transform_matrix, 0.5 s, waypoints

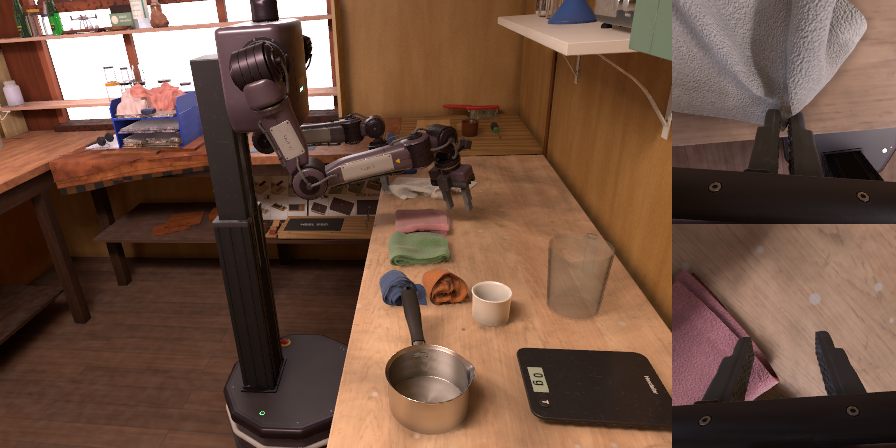R 560 -87 961, 26 12 -96, 78 -61 14, 49. L 348 216 910, 14 -4 -99, -21 -98 0, 7. Base. Camera 404 -1392 1514, -13 90 -42, 99 11 -7
right matrix: 0.569 0.780 0.261 0.560 0.782 -0.611 0.120 -0.087 0.253 0.136 -0.958 0.961; gripper: 0.049
left matrix: 0.967 -0.214 0.141 0.348 -0.211 -0.977 -0.035 0.216 0.145 0.004 -0.989 0.910; gripper: 0.007
base: 0.000 0.000 0.000

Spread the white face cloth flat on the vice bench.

right matrix: 0.570 0.778 0.264 0.560 0.781 -0.613 0.121 -0.087 0.256 0.137 -0.957 0.961
left matrix: 0.967 -0.216 0.139 0.342 -0.213 -0.976 -0.033 0.211 0.143 0.002 -0.990 0.910; gripper: 0.004
base: 0.000 -0.001 0.000
